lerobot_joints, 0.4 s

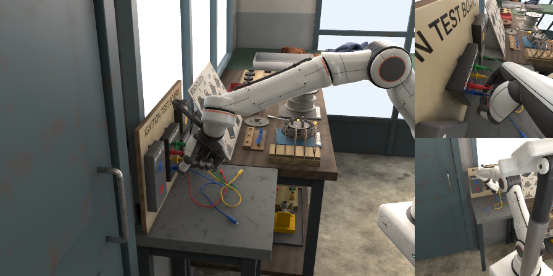R joints 9 33 79 -57 70 120, 760 -234 99, 51 -5 -86, -46 -86 -22, 2, tips 24 50 155, 25 84 157, 9 61 103, -14 57 91, -30 56 83. Torso joints 439. Base. Camera 868 905 724, -14 -90 -41, -99 16 -1
{"j1.pos": 8.9, "j2.pos": 33.2, "j3.pos": 78.9, "j4.pos": -57.3, "j5.pos": 69.8, "j6.pos": 119.6, "grip.pos": 1, "thumb_x.pos": 24.1, "thumb_y.pos": 49.8, "thumb_z.pos": 154.8, "index_x.pos": 25.3, "index_y.pos": 84.2, "index_z.pos": 156.8, "middle_x.pos": 8.7, "middle_y.pos": 61.5, "middle_z.pos": 102.7, "ring_x.pos": -14.0, "ring_y.pos": 56.9, "ring_z.pos": 91.3, "little_x.pos": -30.2, "little_y.pos": 56.1, "little_z.pos": 82.7, "t1.pos": 438.8, "forward.pos": 0.0, "left.pos": 0.0, "turn_left.pos": 0.0}

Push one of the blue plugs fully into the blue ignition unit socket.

{"j1.pos": 9.0, "j2.pos": 33.2, "j3.pos": 79.3, "j4.pos": -57.2, "j5.pos": 69.4, "j6.pos": 119.8, "grip.pos": 3, "thumb_x.pos": 24.1, "thumb_y.pos": 49.2, "thumb_z.pos": 154.9, "index_x.pos": 25.4, "index_y.pos": 85.5, "index_z.pos": 156.8, "middle_x.pos": 8.3, "middle_y.pos": 62.3, "middle_z.pos": 104.8, "ring_x.pos": -13.9, "ring_y.pos": 57.2, "ring_z.pos": 93.1, "little_x.pos": -30.2, "little_y.pos": 55.6, "little_z.pos": 84.5, "t1.pos": 438.8, "forward.pos": 0.1, "left.pos": -0.1, "turn_left.pos": 0.0}
